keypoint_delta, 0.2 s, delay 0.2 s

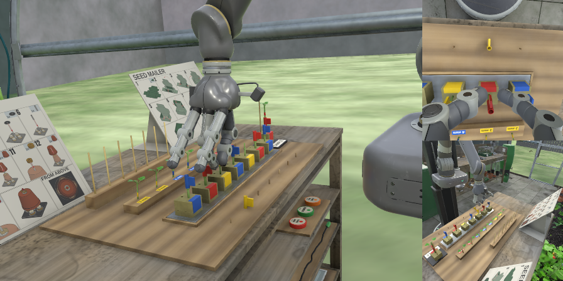R -8 263 821, -7 99 -10, -48 -12 -87, 13, tips 0 -20 175, 30 124 158, 0 17 178, -30 124 157. Camera 381, -2 26 96, 100 8 0

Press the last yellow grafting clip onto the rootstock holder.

R555537471496501506492500498t500500500i500501499m500500500r500500500
